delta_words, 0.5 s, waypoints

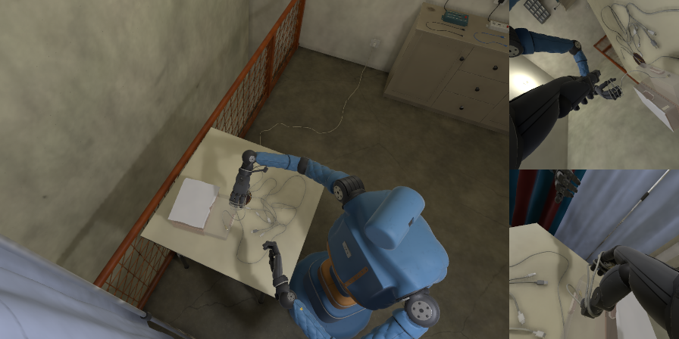R -21 1423 701, -7 98 -20, -35 -21 -91, 60, tips 17 8 121, 27 84 125, 6 85 125, -16 84 121. L 57 1352 414, -86 0 51, -51 0 -86, 0, tips 67 -95 79, 27 -80 104, 6 -85 111, -16 -79 105. Camera 2377, 2 85 52, 100 -3 0

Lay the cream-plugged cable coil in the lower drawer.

R right 0 open 10t503490499i500500500m500499499r499511499 L right 0i500500500m500500500r500500500
